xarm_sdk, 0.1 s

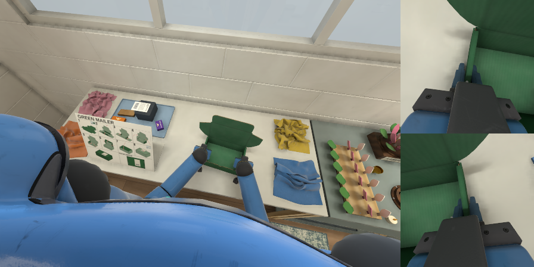R 464 -152 29, 56 -9 -82, -9 -99 5, 15. L 483 84 29, 57 0 -82, -8 -99 -6, 16. Base. Head 13 60. Camera 93 16 905, 49 12 -86, 23 -97 0
right.set_servo_cartesian([464.0, -152.2, 29.0, 176.5, -34.5, -3.1])
right.set_gripper_position(136)
left.set_servo_cartesian([483.3, 84.5, 28.7, -175.8, -34.3, -7.2])
left.set_gripper_position(142)
base.move(0.0, 0.0, 0.0)
head.move(13.5, 59.9)

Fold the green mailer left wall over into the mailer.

right.set_servo_cartesian([453.2, -125.3, 25.6, 176.1, -35.1, -7.6])
right.set_gripper_position(103)
left.set_servo_cartesian([493.8, 107.1, 28.4, -174.9, -34.7, -12.4])
left.set_gripper_position(106)
head.move(13.3, 59.9)
